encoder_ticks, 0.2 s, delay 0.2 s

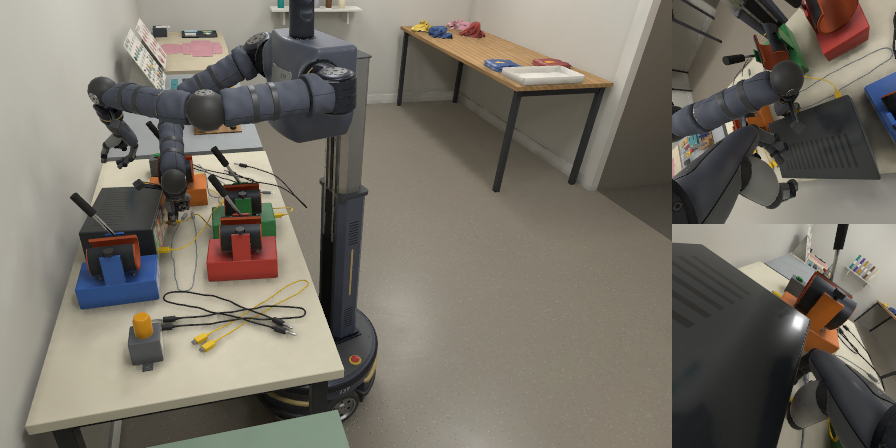R joints 62 18 -105 82 -119 102 7, 441 -161 843, 11 -4 -99, -35 -93 0, 12, tips 10 35 123, 24 61 125, 6 62 125, -10 43 56, -22 42 51. L joints 87 -3 -88 54 -77 78 54, 586 -123 1099, 50 -29 -82, 87 15 47, 28, tips 15 -25 124, 24 -69 126, 6 -68 125, -10 -40 66, -22 -39 60. Torso joints 830. Base. Camera 736 1316 1711, -45 -72 -52, -86 51 4
2752,2256,851,2986,699,3210,2130,12,10,35,123,24,61,125,6,62,125,-10,43,56,-22,42,51,3038,2012,1046,2668,1172,2937,2659,28,15,-25,124,24,-69,126,6,-68,125,-10,-40,66,-22,-39,60,830,0,0,2048

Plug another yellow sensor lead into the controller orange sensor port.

2756,2250,852,2962,697,3203,2111,0,18,62,111,21,47,120,5,47,118,-11,42,57,-22,42,51,3037,2006,1046,2653,1174,2939,2650,28,15,-26,124,24,-69,126,6,-68,125,-10,-40,66,-21,-39,60,830,0,0,2048
